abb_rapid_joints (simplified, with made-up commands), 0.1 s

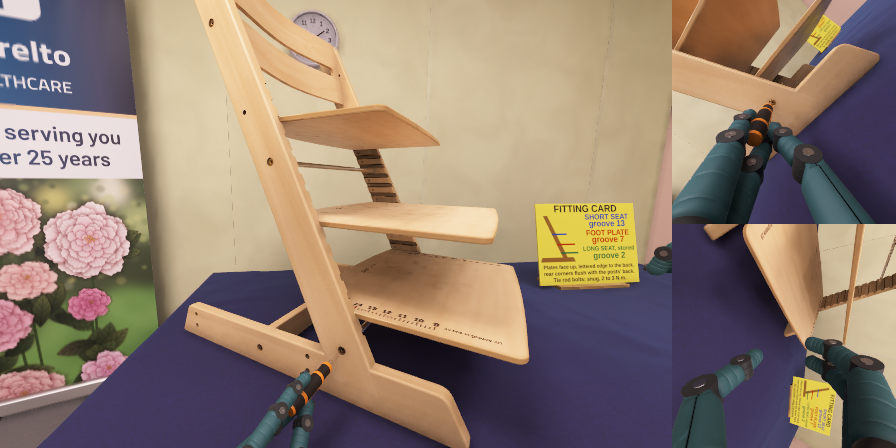R joints 33 104 -52 120 -1 -12 96, 493 -390 238, 83 25 -50, 47 15 87, 46, tips 0 -32 145, 12 31 147, -12 31 146. L joints 23 28 -53 89 87 28 -16, 504 34 70, 87 -49 3, -29 -57 -77, 0, tips 0 -12 147, 12 -40 157, -12 -17 157. Torso joints 484. Base. Head 0 9. Camera 201 0 361, 99 0 -15, 0 -100 0
T_ROB_R: MoveAbsJ [32.7,103.6,-51.7,120.1,-0.7,-12.1,95.9], v10, fine, tool0;
T_ROB_R: g_MoveTo 46.0;
T_ROB_R: Set_thumb [0.0,-32.1,145.2];
T_ROB_R: Set_index [11.5,31.0,146.6];
T_ROB_R: Set_middle [-11.5,31.1,146.4];
T_ROB_L: MoveAbsJ [22.6,28.0,-53.1,89.1,87.3,27.7,-16.3], v10, fine, tool0;
T_ROB_L: g_MoveTo 0.0;
T_ROB_L: Set_thumb [0.0,-11.5,147.4];
T_ROB_L: Set_index [11.5,-39.9,157.3];
T_ROB_L: Set_middle [-11.5,-16.5,157.1];
Set_torso [484.4];
Set_base [0.0,0.0,0.0];
Set_head [-0.1,8.6];

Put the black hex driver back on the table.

T_ROB_R: MoveAbsJ [32.6,103.6,-51.6,120.2,-0.8,-12.1,96.0], v10, fine, tool0;
T_ROB_R: Set_thumb [0.0,-32.2,145.2];
T_ROB_R: Set_index [11.5,30.9,146.7];
T_ROB_R: Set_middle [-11.5,31.3,146.7];
T_ROB_L: MoveAbsJ [18.7,29.3,-50.1,98.0,98.6,24.7,-30.5], v400, fine, tool0;
T_ROB_L: Set_thumb [0.0,-51.5,106.9];
T_ROB_L: Set_index [11.5,26.5,139.3];
T_ROB_L: Set_middle [-11.5,-13.5,157.0];
Set_base [0.0,-0.1,0.0];
